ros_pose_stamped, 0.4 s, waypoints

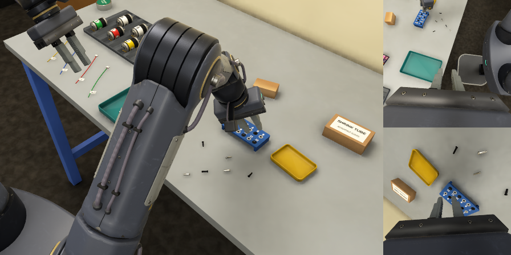R 595 -210 67, 37 -27 -89, -44 79 -42, 22. L 419 169 215, 2 -54 -84, -100 -3 0, 22. Camera -38 -455 740, 58 39 -71, 56 -83 -1
right_pose: {position: {x: 0.5947, y: -0.2102, z: 0.0670}, orientation: {x: -0.264, y: 0.935, z: -0.185, w: 0.146}}
right_gripper: {position: 0.0216}
left_pose: {position: {x: 0.4193, y: 0.1689, z: 0.2145}, orientation: {x: 0.690, y: -0.667, z: 0.204, w: 0.194}}
left_gripper: {position: 0.0216}

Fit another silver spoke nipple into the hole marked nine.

right_pose: {position: {x: 0.5746, y: -0.2046, z: 0.0691}, orientation: {x: -0.446, y: 0.844, z: -0.285, w: 0.084}}
left_pose: {position: {x: 0.4194, y: 0.1688, z: 0.2145}, orientation: {x: 0.690, y: -0.667, z: 0.204, w: 0.194}}
